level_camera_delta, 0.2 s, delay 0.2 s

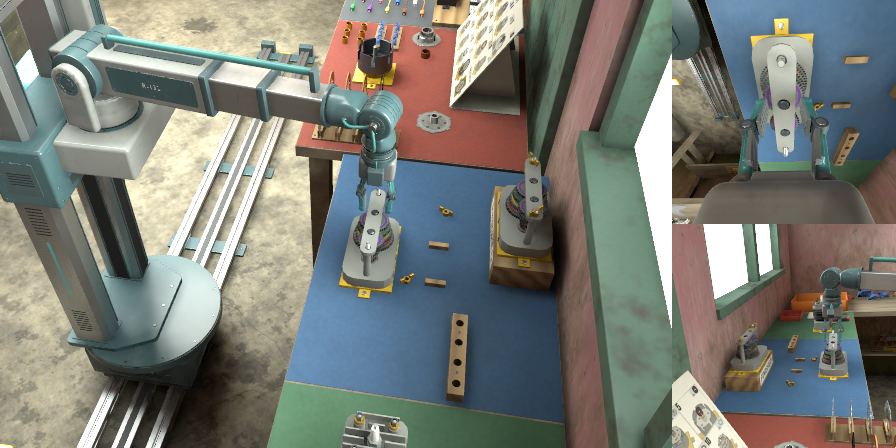R 82 996 1033, 0 100 -1, 99 0 -17, 42. Camera 1134, 0 72 70, 100 0 0

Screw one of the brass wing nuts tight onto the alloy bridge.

R550475530500471500490
